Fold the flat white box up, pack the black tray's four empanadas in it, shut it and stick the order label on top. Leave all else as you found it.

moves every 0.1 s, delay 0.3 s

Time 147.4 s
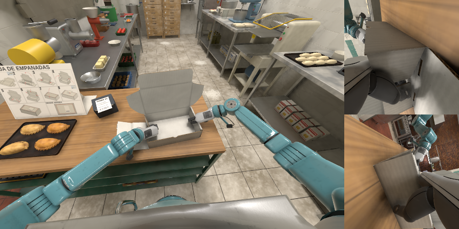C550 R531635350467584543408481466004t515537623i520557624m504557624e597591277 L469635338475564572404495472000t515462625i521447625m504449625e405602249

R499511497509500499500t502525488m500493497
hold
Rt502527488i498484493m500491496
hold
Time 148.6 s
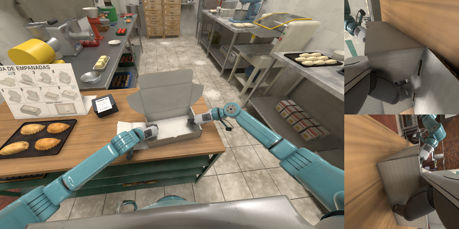C550 R531635351474581553405490469005t517538624i521557625m504558625e600591275 L469635338475565572404495472000t515462625i521447625m504449626e405602249

Rt500507498
Ri500499499
hold
R500513499504500499500t500509497i500497498 Lt501494499i500504499
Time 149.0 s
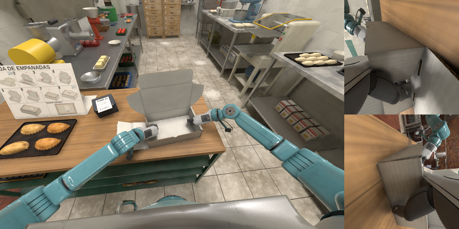C550 R531635351476580555405492471006t516536624i521556625m504557625e601591274 L469635338475564572404495472000t516462625i521447625m504449626e405602249

R500511498506502497500t501518493i499491497m500495498 Lt500498500i500501500
R499509498507504496500t503528487i499484493m500492496 L499499501t500501500i500499500m500499500
R499508498507503497500t503528487m500491496 L498489499t500502500m500498500
Rt503528487i499484493m501491496 L496476498i500498500m500497500
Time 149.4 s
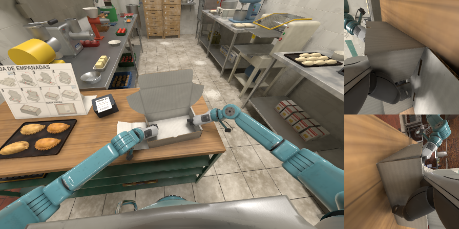C550 R531635351479580557404495472005t516537624i521557624m504557625e601591274 L469635338475564572404495472000t516462625i521447625m504449626e405602249

R500508499 L494462496t500502500i500497500m500497500
L492455494t500505499i500494500m500493500
L486456492497499500500t499510499i500489500m500487500
L478462490493498500500t499514499i500484500m500488499
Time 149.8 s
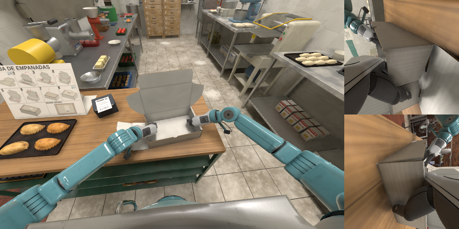C550 R531635350483578560403498475003t516538624i521556624m504556624e602591272 L467625336475564572404495472004t516464625i521445625m504446626e402599250

L466472487487497500500t499517500i500482500m500484500
L455480484482496501500t500518500i500481500m500485500
L449484482479495501500t500519500i500481500m500483501
L448487481479495501500t500519500i500482500m500481500
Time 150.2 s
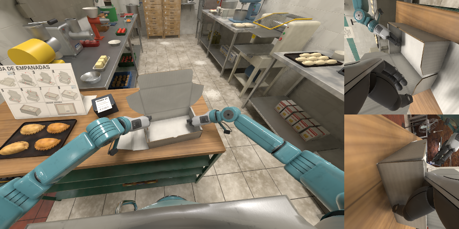C550 R531635350483578560403498475003t516538624i521556624m505556625e602591272 L458609331473571565405492470032t515477624i521429625m504432625e393591253

L448495483485495501500t500515500i500486500m500481500
L447504486491496502500
L446511487496497503500
L448515488498498504500
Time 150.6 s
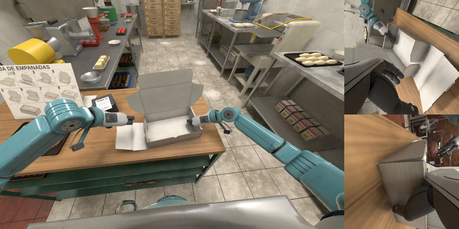C550 R531635350483578560403498475003t516538624i521556624m505556625e602591272 L436605322469585543407482467077t515500625i521407625m504410626e379577249

L459520490499498503500
L472526494499498502500
L488533497
L500537500
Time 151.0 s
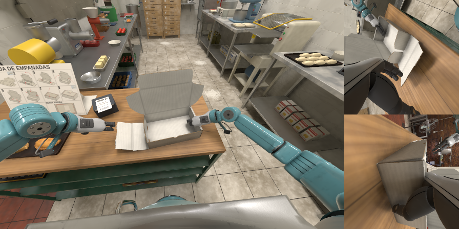C550 R531635351483578560403498475003t516538624i521556624m505556625e602591272 L415611317464585538409477465086t515504624i521404625m504403625e370564234

L511530504501502498500
L518520506502503495500
L523508508502504492500
L528500508502506490500
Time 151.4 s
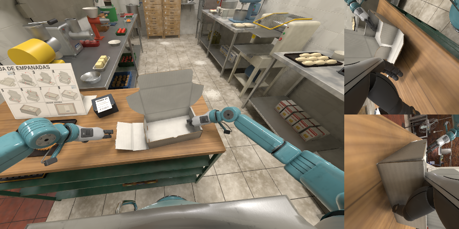C550 R531635350483578560403498475003t516538624i521556624m505556625e602591272 L414624316464585538409477465086t515504624i521404625m504403625e371569232

L527491509503507488500m501495499
L526485509503508487500m502494499
L524482509503508487500m502494499
L523482509503508487500
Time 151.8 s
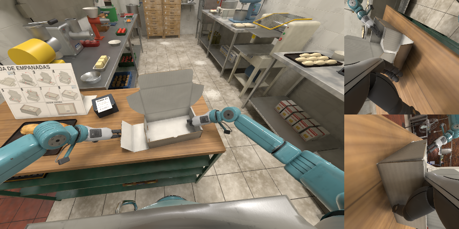C550 R531635351483578560403498475003t516537624i521556624m505556624e602591272 L424625320479588544405492471084t515504624i521404625m503406626e373573234

L524483510503507487500
L525485510503507487500
L525488510503507487500
L524491510503508486500m499500500
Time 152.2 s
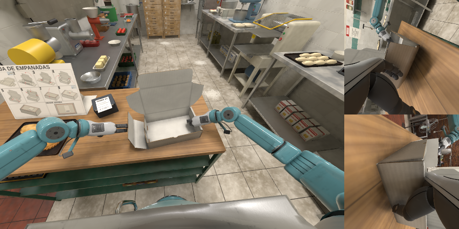C550 R531635350483578560403498475003t516537624i521556624m505556625e602591272 L435617324502587549402512482086t515504624i521404625m505401625e375575237

L524495510503508486500
L524497510503507486500
L523499510503507487500m500501501
L523502509503506489500i500498500
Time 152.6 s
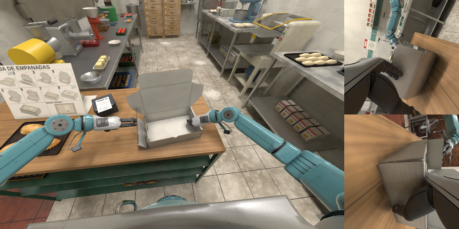C550 R531635350483578560403498475003t516537624i521556624m505556625e602591272 L446613328524582551405532494086t515504624i521405626m504402625e380581241

L522505508502505491500
L521507507502504493500i500498500m500501500
L519509506501502496500
L518511505i500498499
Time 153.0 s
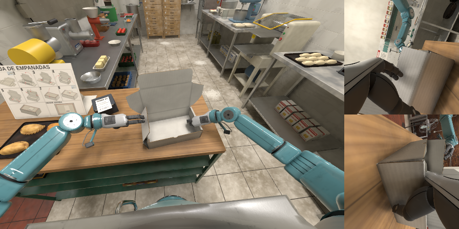C550 R531635350483578560403498475003t516537624i521556624m505556625e602591272 L456613332542575551412547504086t515504624i521404626m504402626e388590246

L515514504
L512514503
L507510502500500501500
hold
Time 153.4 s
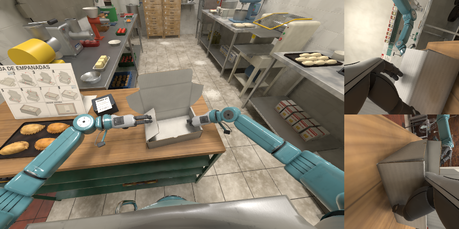C550 R531635350483578560403498475003t516537624i521556624m505556625e602591272 L464617334546572551414551506086t515504624i521403625m504403626e394594248

Li501500500
hold
L501501501500499501500t500498500i501505501m500502500
L503501500499499502500t500492500i501511501m500508500
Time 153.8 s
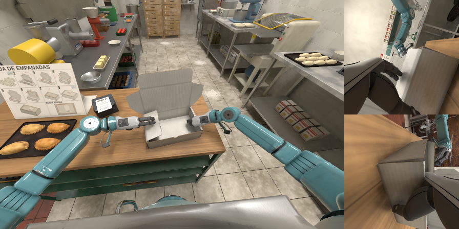C550 R531635350483578560403498475003t516537624i521556624m505556625e602591272 L466619334546573551414550506086t515504624i521402625m504403626e396595249

L505502499499498503500t500489500i500514501m500512500
L506502499499498503500t500489500i500513500m500512500
L506502499499498503500t500489500i500512500m500512500
L506502499499498503500t500490500i500512500m500512500
L506501499500499503500t500490500i501512500m500512500
